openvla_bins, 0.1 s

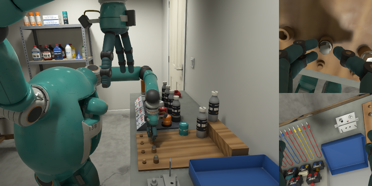R -50 -47 436, 4 96 29, 22 -29 93, 126, tips 0 -75 146, 12 74 147, -12 74 147. L 69 234 1006, 2 93 38, 23 36 -90, 24, tips 0 21 145, 12 -20 147, -12 -20 147. Base. Camera 572, -4 -96 -29

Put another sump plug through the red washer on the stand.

128 128 128 128 128 128 255 128 128 128 128 128 128 128 128 128 128 128 128 128 128 128 48 128 128 128 128 128 128 128 128 128 128 128 128
